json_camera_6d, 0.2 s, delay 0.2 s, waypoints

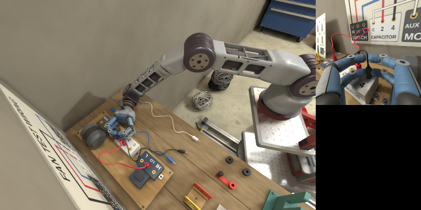R -166 135 623, -14 78 -61, -99 -7 15, 3, tips 18 -12 130, 18 8 129, -18 13 129, -18 -13 129. Base. Camera 655, -5 -59 -80
{"arm": {"position": [-0.166, 0.135, 0.623], "rotation": [-0.074, -0.621, -0.780, -0.987, -0.067, 0.147], "gripper": 0.003, "thumb": [0.018, -0.012, 0.130], "index": [0.018, 0.008, 0.129], "middle": [-0.018, 0.013, 0.129], "ring": [-0.018, -0.013, 0.129]}, "base": [0.000, 0.000, 0.000]}

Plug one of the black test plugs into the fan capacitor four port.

{"arm": {"position": [-0.166, 0.136, 0.623], "rotation": [-0.073, -0.622, -0.779, -0.986, -0.070, 0.148], "gripper": 0.023, "thumb": [0.018, -0.019, 0.131], "index": [0.018, 0.021, 0.130], "middle": [-0.018, 0.019, 0.130], "ring": [-0.018, -0.020, 0.131]}, "base": [0.000, 0.000, 0.000]}
